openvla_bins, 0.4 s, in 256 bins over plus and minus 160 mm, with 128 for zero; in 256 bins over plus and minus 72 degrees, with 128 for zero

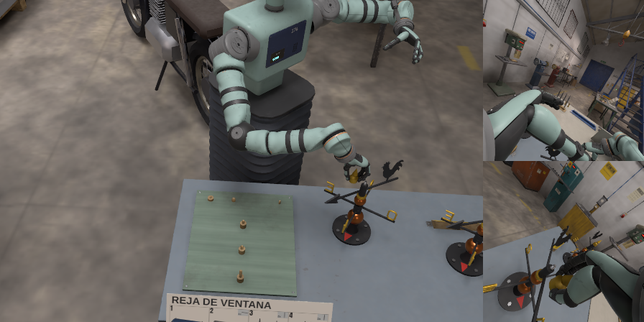R 353 52 1563, -5 72 69, 100 -1 8, 20, tips 13 23 104, 20 55 105, 6 55 105. L 499 -338 1562, -62 71 -34, -76 -44 47, 81, tips 13 10 103, 18 -89 104, 3 -89 105. Base. Camera 2124, 4 -73 -68

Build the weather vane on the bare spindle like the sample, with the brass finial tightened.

162 127 136 128 122 121 13 128 129 128 128 126 128 128 127 127 129 128 128 128 128 128 255 128 128 128 128 128 128 128 128 128 128 128 128
